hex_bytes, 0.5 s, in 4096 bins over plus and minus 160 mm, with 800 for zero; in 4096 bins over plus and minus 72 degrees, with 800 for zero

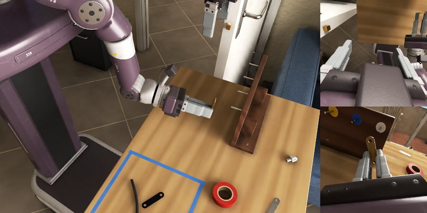R 137 601 510, 95 18 -25, -16 -41 -90, 15. L 157 433 687, 0 100 0, -53 0 -85, 94. Base. Camera 702, 0 75 66, 100 -1 0

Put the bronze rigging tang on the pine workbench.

6FF8416ABAC56D8492FFF800800800800800800000800800800
